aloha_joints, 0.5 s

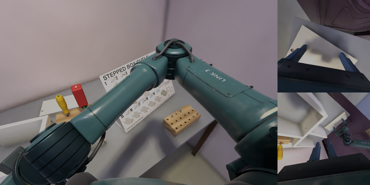R joints 90 3 -94 125 -133 61 -100, 274 179 256, 25 68 -69, -84 51 20, 23. L joints 78 97 -117 112 -116 61 130, 248 522 32, -5 20 -98, 97 26 0, 109. Torso joints 403. Base. Head -22 42. Camera 106 -33 578, 69 -28 -67, -37 -93 0
[1.367, 1.700, -2.037, 1.947, -2.025, 1.071, 2.264, 0.99, 1.564, 0.059, -1.639, 2.177, -2.327, 1.065, -1.752, 0.21, 0.403, 0.000, 0.000, 0.000, -0.382, 0.733]

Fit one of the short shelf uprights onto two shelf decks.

[1.364, 1.826, -2.130, 2.091, -2.123, 0.946, 1.949, 1.00, 1.563, 0.055, -1.641, 2.172, -2.327, 1.065, -1.753, 0.21, 0.404, 0.000, 0.000, 0.000, -0.382, 0.733]
